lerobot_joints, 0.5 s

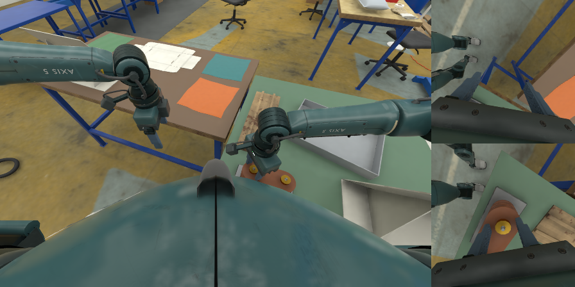R joints 77 40 -102 122 -109 79 154, 335 -122 945, 0 0 -100, 93 36 0, 50. L joints 100 44 -109 113 -88 76 -20, 414 166 1034, 0 0 -100, 100 4 0, 86. Torso joints 503. Base. Head 0 55. Camera 101 0 1419, 57 0 -82, 0 -100 0
{"right_j1.pos": 77.4, "right_j2.pos": 39.9, "right_j3.pos": -102.0, "right_j4.pos": 122.4, "right_j5.pos": -109.3, "right_j6.pos": 78.6, "right_j7.pos": 154.5, "right_grip.pos": 45, "left_j1.pos": 99.8, "left_j2.pos": 43.6, "left_j3.pos": -108.6, "left_j4.pos": 112.9, "left_j5.pos": -88.1, "left_j6.pos": 76.3, "left_j7.pos": -19.8, "left_grip.pos": 78, "t1.pos": 502.6, "forward.pos": 0.0, "left.pos": 0.0, "turn_left.pos": 0.0, "pan.pos": 0.1, "tilt.pos": 55.0}

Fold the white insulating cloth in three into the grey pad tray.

{"right_j1.pos": 81.8, "right_j2.pos": 41.7, "right_j3.pos": -98.6, "right_j4.pos": 126.1, "right_j5.pos": -103.8, "right_j6.pos": 82.2, "right_j7.pos": 150.2, "right_grip.pos": 45, "left_j1.pos": 100.8, "left_j2.pos": 45.1, "left_j3.pos": -108.2, "left_j4.pos": 114.6, "left_j5.pos": -87.4, "left_j6.pos": 77.2, "left_j7.pos": -19.8, "left_grip.pos": 46, "t1.pos": 502.6, "forward.pos": 0.0, "left.pos": 0.0, "turn_left.pos": 0.0, "pan.pos": 0.1, "tilt.pos": 55.0}
